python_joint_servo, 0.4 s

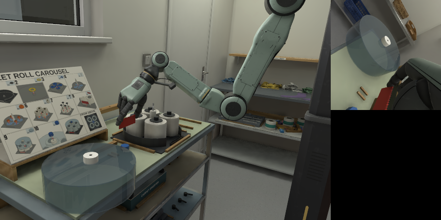R joints -19 12 111 30 -92 -72, 540 265 1025, 35 2 -94, -6 100 0, 64, tips 19 0 149, 19 113 150, 8 52 77, -13 50 70. Torso joints 773. Base. Camera -119 988 1342, 53 -80 -27, -82 -56 5
arm.servo_j([-0.329, 0.204, 1.931, 0.531, -1.608, -1.261])
arm.gripper.move(0.064)
arm.move_thumb(0.019, 0.000, 0.149)
arm.move_index(0.019, 0.113, 0.150)
arm.move_middle(0.008, 0.052, 0.077)
arm.move_ring(-0.013, 0.050, 0.070)
torso.move(0.773)
base.move(0.000, 0.000, 0.000)

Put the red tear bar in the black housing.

arm.servo_j([-0.215, 0.077, 2.223, 0.602, -1.807, -1.244])
arm.gripper.move(0.049)
arm.move_thumb(0.019, 0.019, 0.150)
arm.move_index(0.020, 0.094, 0.151)
arm.move_middle(0.008, 0.053, 0.076)
arm.move_ring(-0.014, 0.051, 0.067)
